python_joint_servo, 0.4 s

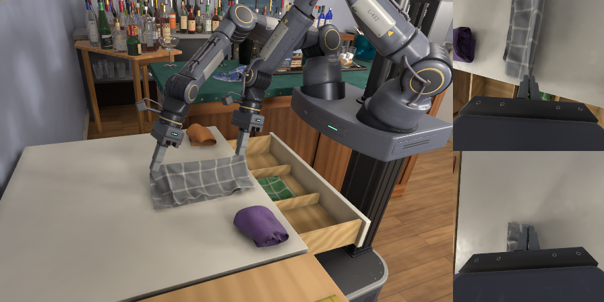R joints -1 79 23 52 -55 34 36, 722 -14 861, 43 22 -87, 8 -97 -21, 2. L joints -44 66 -14 97 -47 34 79, 463 -11 860, 29 23 -93, 5 -97 -22, 2. Torso joints 584. Base. Camera 837 680 1301, -37 -79 -49, -91 41 4
right.servo_j([-0.017, 1.377, 0.393, 0.905, -0.952, 0.598, 0.628])
right.gripper.move(0.002)
left.servo_j([-0.772, 1.149, -0.241, 1.691, -0.821, 0.589, 1.374])
left.gripper.move(0.002)
torso.move(0.584)
base.move(0.000, 0.000, 0.000)

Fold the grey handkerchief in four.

right.servo_j([0.124, 1.424, 0.497, 0.888, -0.896, 0.575, 0.425])
right.gripper.move(0.000)
left.servo_j([-0.803, 1.303, -0.208, 1.517, -0.764, 0.722, 1.380])
left.gripper.move(0.000)
